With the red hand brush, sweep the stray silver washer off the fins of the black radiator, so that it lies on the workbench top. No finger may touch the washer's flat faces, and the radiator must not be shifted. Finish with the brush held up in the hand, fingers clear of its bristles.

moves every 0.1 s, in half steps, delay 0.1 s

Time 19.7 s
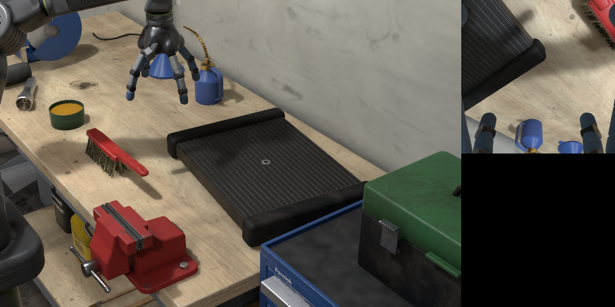C530 R464683651500600500442500581150t500414647i586500647m500586647r414500647e376647646

hold
R497502497500496500500t500506500i494500500m500494500r506500500
R491504492500488500500t500512500i489500500m500489500r511500500
R484506485500476500500t500511500i489500500m500489500r511500500
R475510477500464500500t500509499i490500499m500490499r510500499
R468514470500456500500t500506500i489500500m500489500r511500500
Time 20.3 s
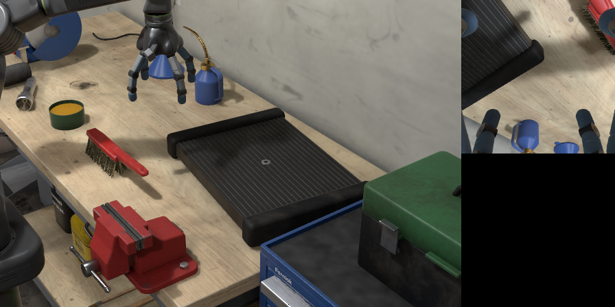C530 R463683649500600500436500577132t500426647i574500647m500574647r426500647e374645645

R464518465500450500500t500505500i489500500m500489500r511500500
R461522462500448500500t500505500i488500500m500488500r512500500
R460524461500446500500t500507500i489500500m500489500r511500500e451484482
R457530461500446500500t500508500i489500500m500489500r511500500e450490489
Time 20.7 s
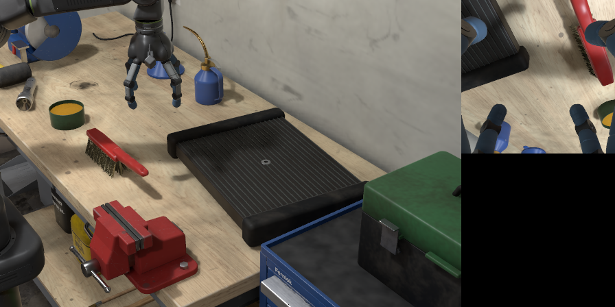C530 R458686645500600500421500561114t500432647i562500647m500562647r438500647e368642642

R457538458499446501500t500508500i488500500m500488500r512500500e450492489
R453550457500446500500t500508500i488500500m500488500r512500500
R453566454500448500500t500509500i490500500m500490500r510500500
R454572458500458500500t500509500i495500500m500495500r505500500
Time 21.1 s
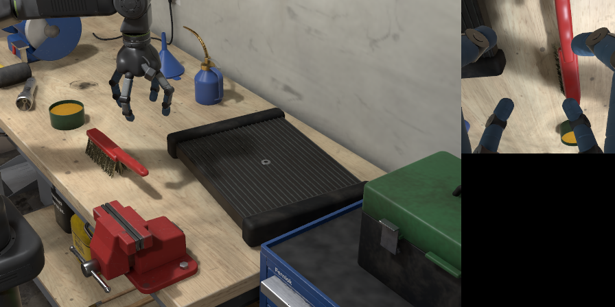C530 R451692638500600500405500532087t500444647i547500647m500547647r453500647e358640639

R463572466500472500500t500511500i496500500m500496500r504500500
R475554477497484500500t500503500i494500499m500494499r506500499
R487534488t500513497i478500494m500478494r522500494
Rt500504500i500500499m500500499r500500499
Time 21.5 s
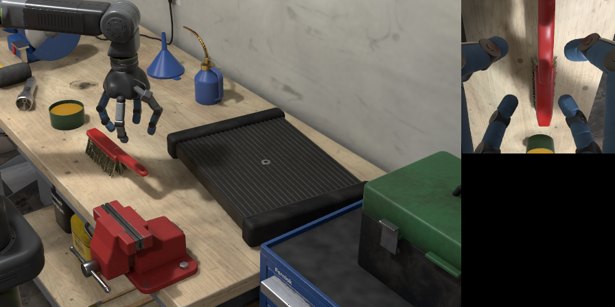C530 R445702633500600501402500517072t500453647i542500647m500542647r458500647e354639637

R499504499500500500500t500510498i492500498m500492498r508500498
R500500500t500498502i511500503m500511503r489500503
Rt500498501
hold
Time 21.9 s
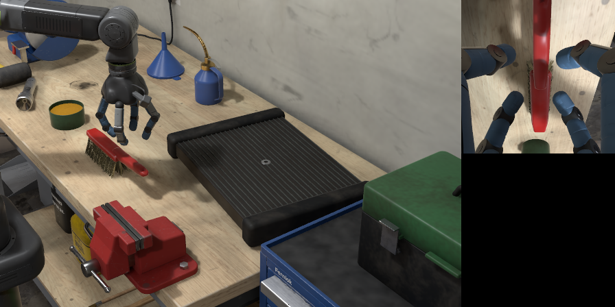C530 R445704632500600500401500516056t500461646i534500645m500534645r466500645e353640637

R499514501
R494534503
R490560505
R487580505
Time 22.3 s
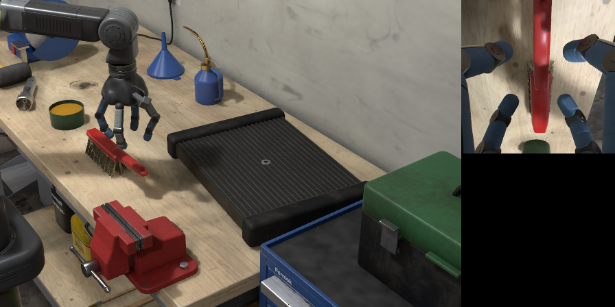C530 R444706633500600500401500516067t500458647i542500647m500542647r458500647e353640638

R489586503
R493580502e503508514
R497558500
hold
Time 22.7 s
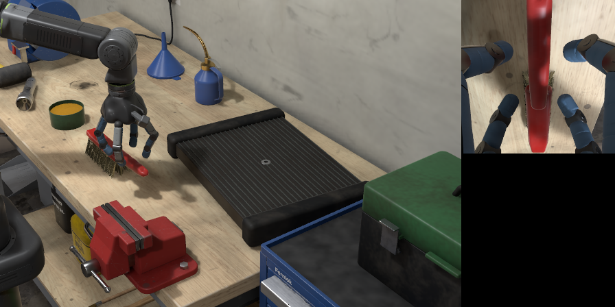C530 R443719633500600500401500516068t500458647i542500647m500542647r458500647e353641639

R500514500
Rt500501500i499500500m500499500r501500500
Rt500505500i494500500m500494500r506500500
hold
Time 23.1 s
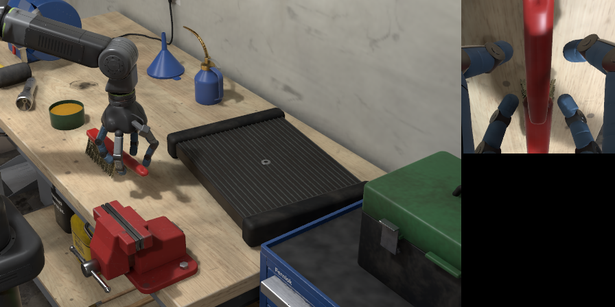C530 R443721633500600500401500516067t500459647i541500647m500541647r459500647e353641640

Rt500505500i494500500m500494500r506500500
Rt500505500i494500500m500494500r506500500
Rt500505500i494500500m500494500r506500500
Rt500505500i494500500m500494500r506500500
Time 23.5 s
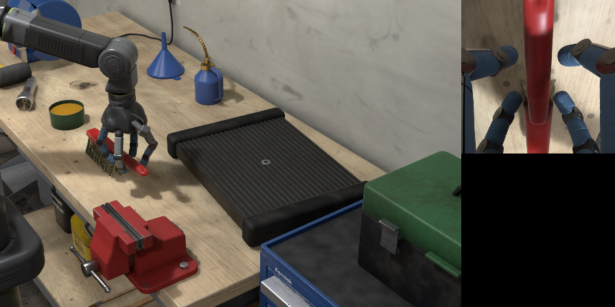C530 R443721633500600500401500516054t500465647i535500647m500535647r465500647e353641640

Rt500505500i494500500m500494500r506500500
Rt500505500i494500500m500494500r506500500
Rt500505500i494500500m500494500r506500500
Rt500505500i494500500m500494500r506500500
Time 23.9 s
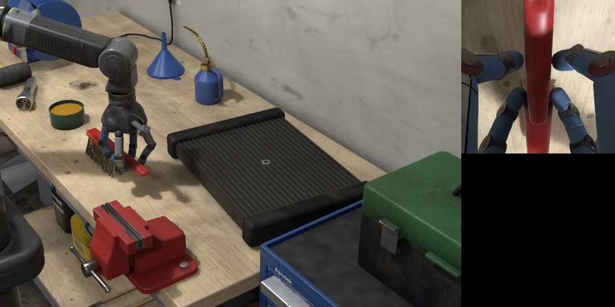C530 R443721633500600500401500516040t500471647i528500647m500528647r472500647e353641640

Rt500505500i494500500m500494500r506500500
Rt500501500i498500499m500498499r502500499
Rt500509496i485500493m500485493r515500493
Rt500518491i473499485m499473485r527501485
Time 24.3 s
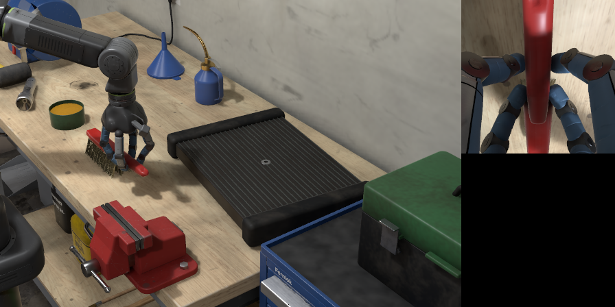C530 R443721633500600500401500516033t500475647i524501647m501524647r475499648e353641640

Rt500523487i467499480m499467480r533501480
R500500500i470497482m497470482r530504482
Ri471494482m494472483r527506484
Ri473491483r526509484
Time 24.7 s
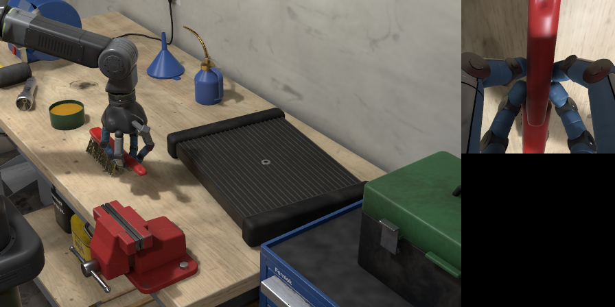C530 R443722633500600500401500516023t500479645i519505645m504518645r482495644e353641640

Ri473490483m493473483
Ri473489483r526510484
hold
Ri473488482m492473483r526511484
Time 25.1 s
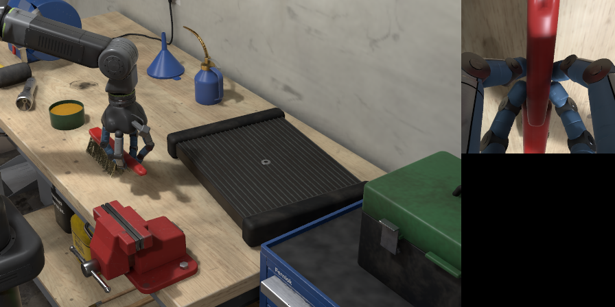C530 R443722633500600500401500516023t500479645i519505645m504519645r482495644e353641640

hold
R500486500i472486482m491473483r526512484
R500466500
R500434500i473485482m490473483r526514484
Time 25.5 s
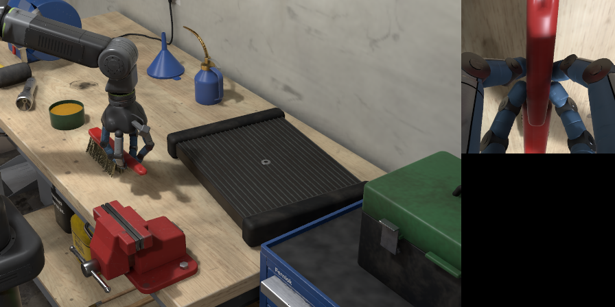C530 R443720633500600500401500516023t500479645i519504645m504519645r482496645e353641640

R500404500
R506380503500494500500i473483482m490473483r527515483
R513368506499486501500e511496497
R526374516497468503500i473482482m489472482r527516482e535506515
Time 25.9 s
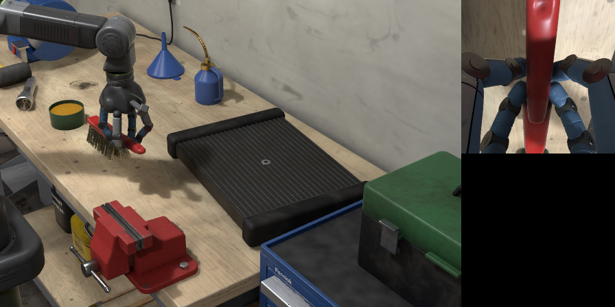C530 R443707633501600500401501515024t500479645i519504644m503519645r481496645e351641639

R541394524493448505500e553510525
R554422533493432505500i473480482m488472482r527517482e568516532
R561450537490422505500e575520533
R565474538490420505500e573518524
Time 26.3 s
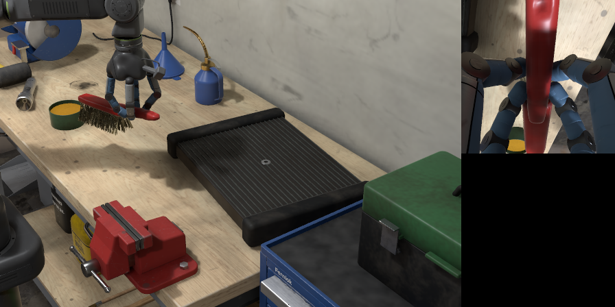C530 R449691637500600496401499489024t500479645i519504645m503519645r481496645e357642641

R567488539490418505500t501519489m487472482r527518481e570520524
R567498539490418505500e567520518
R566502541490418505500t501519489r527519481
R566504541490418505500e562522516
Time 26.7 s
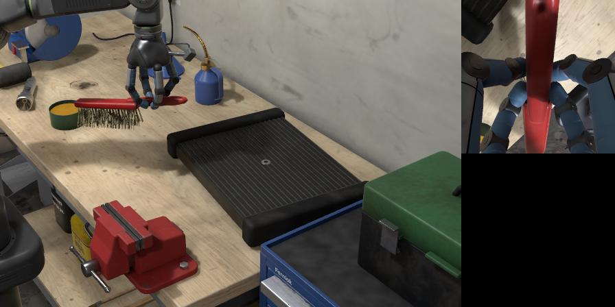C530 R459689643501599490415495448024t500479645i519504645m503519645r481496645e368645646

R565504538492418503500e559524516
R565502538490418502500t501519489m485472481e555528517
R565502538492418500500e550532519
R564504540490418499500
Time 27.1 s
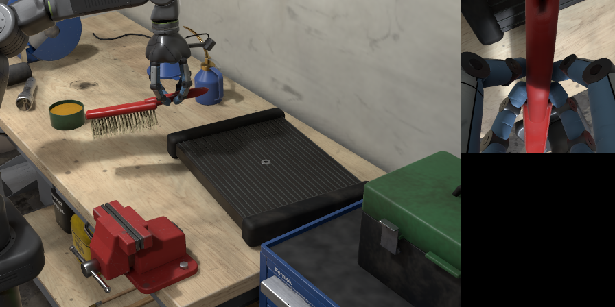C530 R471689649506599485450490414024t500479645i519504645m503519645r481496645e379650649

R565504538491418498500
R564504540491418498500e542526511
R565502538491418495500
R565504538491418495500t501519490i474480483m484472481r528519481
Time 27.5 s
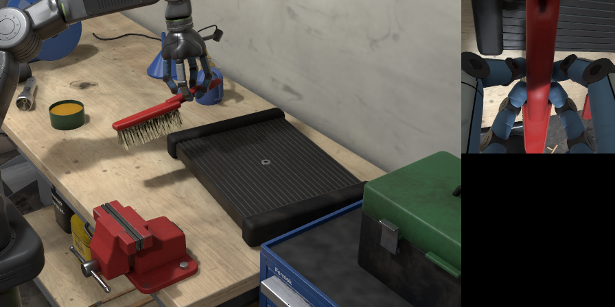C530 R480690655513598485485487402024t500479644i519504645m503519645r481496645e384652650

R564504537493418493500
R564504537493418493500
R564502537494418492500t501519490m483472481
R564502537492418490500t501519490
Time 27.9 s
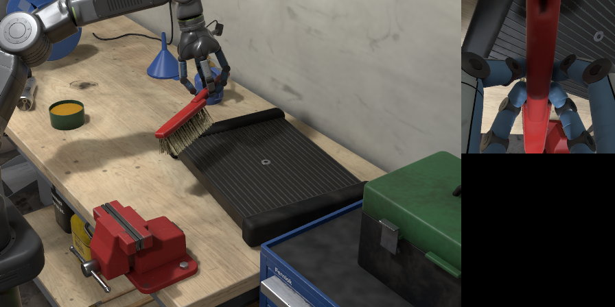C530 R490691661522597489527483405024t500479645i519504645m503519645r481496645e389655650

R564502537494418489500t501519490e536514493
R564504537494418489500t501519489
R568510538494418489500t501519489
R570522537494422489500t501519489m482472480
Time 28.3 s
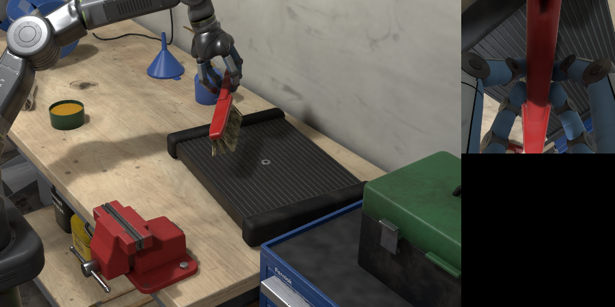C530 R500691667530595498564478426024t500479645i519504645m502519645r481496645e395656649

R573538539495426490500t501519489
R562550535495440493500t501519489
R549554529497458494500t501519489
R532544518t501519489
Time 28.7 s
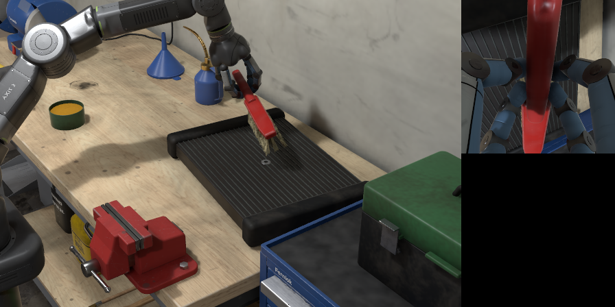C530 R511697673534594508585473455024t500479644i518504644m502519645r481496645e403660647

Rt501519489
R507512504499496499500t501519489
Rt501519489
R500500500t501519489
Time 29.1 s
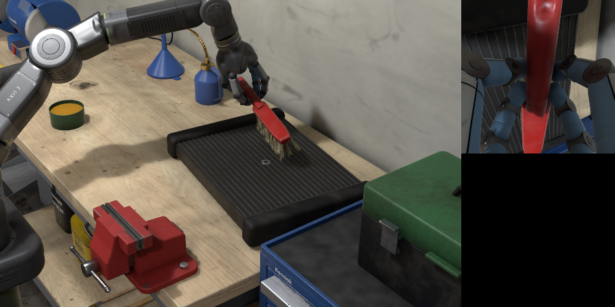C530 R514702675534594510588472461024t500479644i518504644m502519645r481496645e406663647

Rt501519489
Rt501519489
R498508496497500500500t501519489r528519480
R500524492494496503500t501519489
R498538487493496505500t501519489
R495548487t501519489
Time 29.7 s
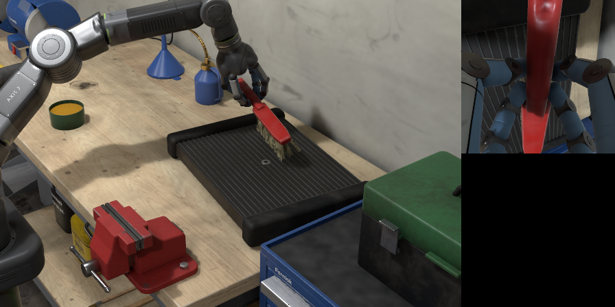C530 R514703674533594510588473462024t500479644i518505644m502519645r481496645e406663647

R482542484497498503500t501519489e476488508
R465528479t501519489
R443512470t501519489
R425502464t501519489
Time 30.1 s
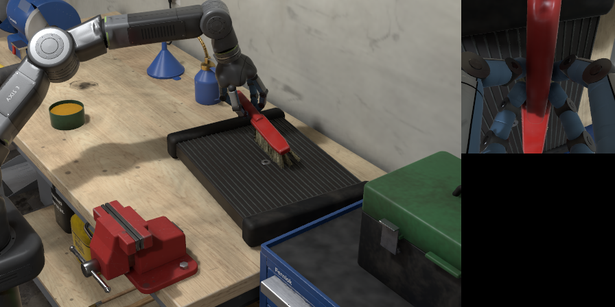C530 R512709672531595509590474464024t500479644i518504645m502519645r481496645e404662648

R413500456t501519489m482471480
R409500452t501519489
R407500450t502519489
R407500450t502519489e407444474
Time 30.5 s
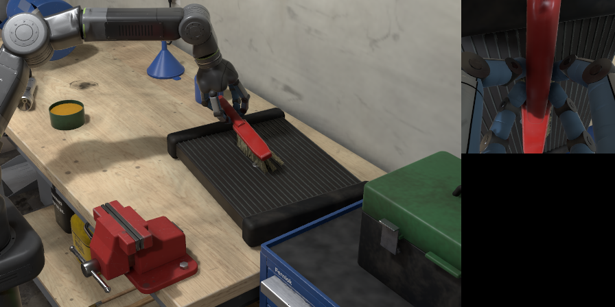C530 R500710666532594509590473464024t500479645i518504645m502519645r481496645e390654649

R406500452t502519489e409446466
R406500452t502519489
R406502452t502519489
R407502450t502519489
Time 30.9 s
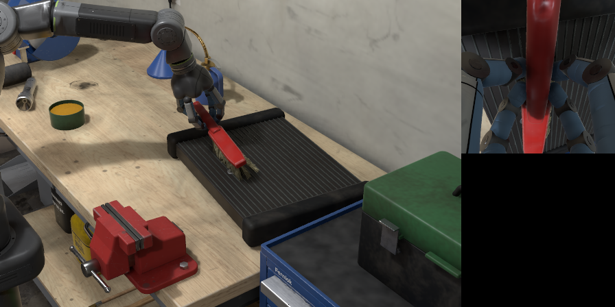C530 R486710658532594509590473464024t500479644i518504645m502519645r481496645e375645644

R407500450t502519489
R409494452t502519489
R419472458t502519489
R438442467t502519489
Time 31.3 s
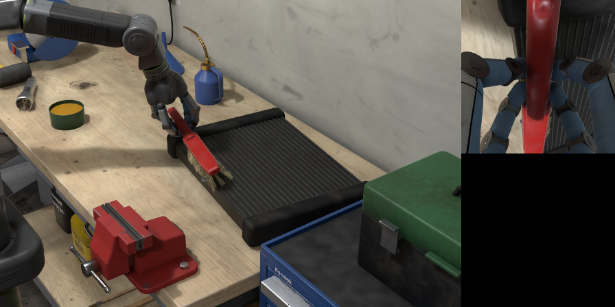C530 R472710651532594509590473464024t500479644i518504645m502519645r481496645e361639637

R457414479t502519490
R472398486t502519490e470498491
R483402492497500500500t502519490r529520480e483500498
R488420495t502519490e492500500
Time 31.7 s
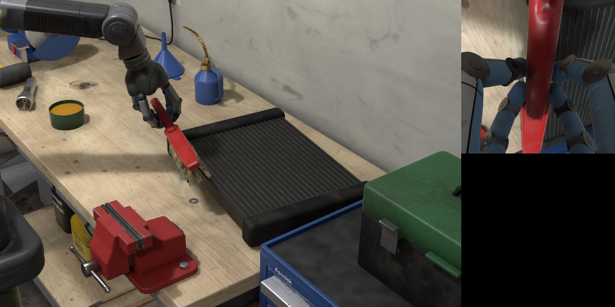C530 R463700646531595509590474464024t500479644i518505644m501519645r481496645e352637633

R493446496t502519489e497500500
R497470497t502519489
Rt502519489
R500494500t502519490
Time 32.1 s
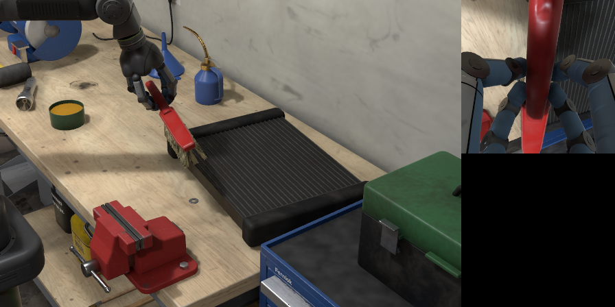C530 R462689645531595509590474464024t500479644i518505644m502519645r481496645e351637633

Rt502519490
Rt502519490
Rt502519490
Rt502519490
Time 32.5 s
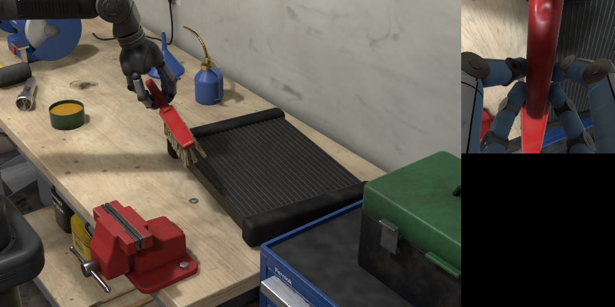C530 R462689645531595509590474464024t500479644i518505644m502519645r481496645e351637633

Rt502519490
Rt502519490
Rt502519489
Rt502519489
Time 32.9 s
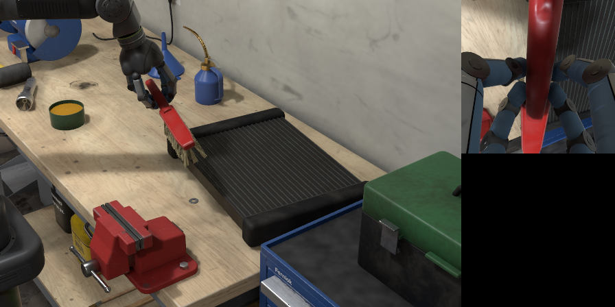C530 R462689645531595509590474464024t500479645i518505644m502519645r481496645e351637633

Rt502519490
Rt502519490
Rt502519490
Rt502519490
Rt502519490
Rt502519490
Rt502519490
Rt502519490
Rt502519490
Rt502519490
Rt502519490
Rt502519490
Rt502519490
Rt502519490
Rt502519490
Rt502519490
Rt502519490
Rt502519490
Rt502519490
Rt502519490
Rt502519490
Rt502519490
Rt502519490
Rt502519490
Rt502519490
Rt502519490
Rt502519490
Rt502519490
Rt502519490
Rt502519490
Rt502519490
Rt502519490
Rt502519490
Rt502519490
Rt502519489
Rt502519489
Rt502519490
Rt502519490
Rt502519490
Rt502519490
Rt502519489
Rt502519489
Rt502519489
Rt502519490
Rt502519490
Rt502519490
Rt502519490
Rt502519489
Rt502519489
Rt502519489
Rt502519490
Rt502519490
Rt502519490
Rt502519489m483471479
Rt502519489
Rt502519489
Rt502519490
Rt502519490
Rt502519490
Rt502519490
Rt502519489
Rt502519489
Rt502519489
Rt502519490
Rt502519490
Rt502519490
Rt502519489
Rt502519489
Rt502519489
Rt502519490
Rt502519490
Rt502519490
Rt502519489
Rt502519489
Rt502519489
Rt502519490
Rt502519490
Rt502519490
Rt502519489
Rt502519489
Rt502519489
Rt502519489
Rt502519490
Rt502519490
Rt502519490
Rt502519489
Rt502519489
Rt502519489
Rt502519489
Rt502519490
Rt502519490
Rt502519490
Rt502519489
Rt502519489
Rt502519489
Rt502519489
Rt502519490
Rt502519490
Rt502519490
Rt502519489
Rt502519489
Rt502519489
Rt502519490
Rt502519490
Rt502519490
Rt502519489
Rt502519489
Rt502519489
Rt502519490
Rt502519490
Rt502519490
Rt502519489
Rt502519489
Rt502519489
Rt502519490
Rt502519490
Rt502519490
Rt502519489
Rt502519489
Rt502519489
Rt502519490
Rt502519490
Rt502519490
Rt502519489
Rt502519489
Rt502519489
Rt502519490
Rt502519490
Rt502519490
Rt502519490
Rt502519489
Rt502519489
Rt502519489
Rt502519490
Rt502519490
Rt502519490
Rt502519490
Rt502519489
Rt502519489
Rt502519489
Rt502519490
Rt502519490
Rt502519490
Rt502519490
done
